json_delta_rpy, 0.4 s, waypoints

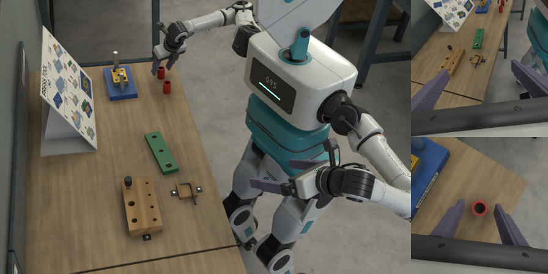R 181 -604 43, 2 -42 -91, -100 -4 0, 62. L 361 278 320, 9 -82 -57, -100 -5 -8, 128. Base. Camera 1033 856 1220, -45 -59 -68, -83 56 6

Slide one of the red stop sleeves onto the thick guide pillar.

{"right": {"position": {"x": 0.0, "y": 0.0, "z": 0.2}, "grip": 0.00}, "left": {"position": {"x": 0.0, "y": 0.0, "z": -0.1}}, "base": {"forward": -0.2, "left": -0.1, "turn_left": 0.0}}
